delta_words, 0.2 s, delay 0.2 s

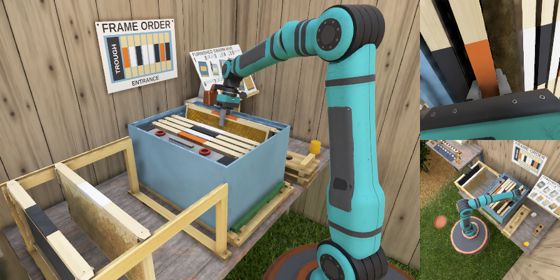R 57 445 1081, -18 96 -23, -63 -29 -72, 27. Base. Camera 716, -1 44 90, 100 1 0

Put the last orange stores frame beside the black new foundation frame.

R left 3 down 10 near 4 tipaway 1 tipright 1 close 12 B500500500
